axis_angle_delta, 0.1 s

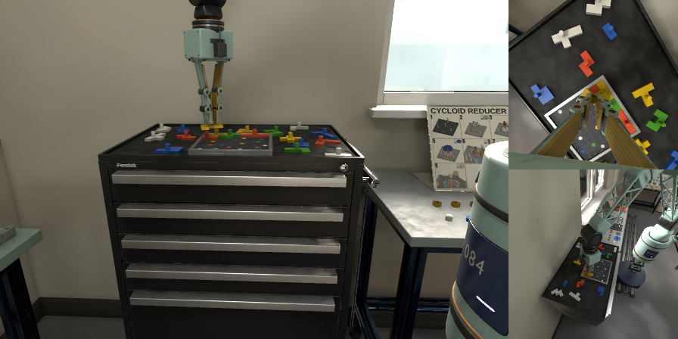R 633 -557 81, 1 -2 -100, -67 -74 0, 11. Base. Camera 454 425 232, 5 -95 -31, -100 -5 0

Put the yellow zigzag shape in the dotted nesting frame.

position: -0.6 2.2 -0.3; rotation: 0.08 0.04 -1.00 12.5; gripper: 0.0
base: 0.0 0.0 0.0
